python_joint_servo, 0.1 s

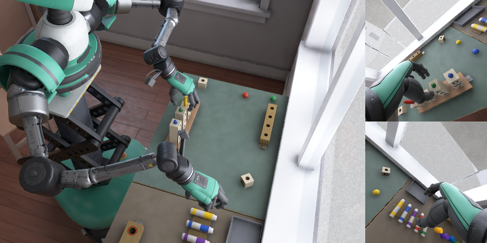R joints 67 55 -49 90 57 -71 22, 623 -316 195, 0 -4 -100, 100 7 -1, 71, tips 15 3 124, 24 87 125, 6 91 125, -10 40 66, -21 39 60. L joints 82 41 -84 128 40 -90 85, 442 48 152, 0 -1 -100, -100 0 0, 42, tips 15 -18 124, 24 -75 126, 7 -75 126, -9 -40 66, -21 -39 59. Torso joints 224. Base. Camera 708 -805 1157, -19 60 -78, 95 31 1
right.servo_j([1.172, 0.961, -0.853, 1.569, 0.987, -1.231, 0.391])
right.gripper.move(0.071)
right.move_thumb(0.015, 0.003, 0.124)
right.move_index(0.024, 0.087, 0.125)
right.move_middle(0.006, 0.091, 0.125)
right.move_ring(-0.010, 0.040, 0.066)
right.move_little(-0.021, 0.039, 0.060)
left.servo_j([1.426, 0.716, -1.473, 2.228, 0.692, -1.562, 1.484])
left.gripper.move(0.042)
left.move_thumb(0.015, -0.018, 0.124)
left.move_index(0.024, -0.075, 0.126)
left.move_middle(0.007, -0.075, 0.126)
left.move_ring(-0.009, -0.040, 0.066)
left.move_little(-0.021, -0.039, 0.059)
torso.move(0.224)
base.move(0.000, 0.000, 0.000)

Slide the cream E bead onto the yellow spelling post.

right.servo_j([1.241, 0.806, -0.902, 1.481, 0.922, -1.252, 0.320])
right.gripper.move(0.050)
right.move_thumb(0.015, 0.015, 0.124)
right.move_index(0.024, 0.078, 0.125)
right.move_middle(0.006, 0.079, 0.125)
left.servo_j([1.459, 0.826, -1.404, 2.222, 0.783, -1.516, 1.373])
left.move_thumb(0.015, -0.019, 0.124)
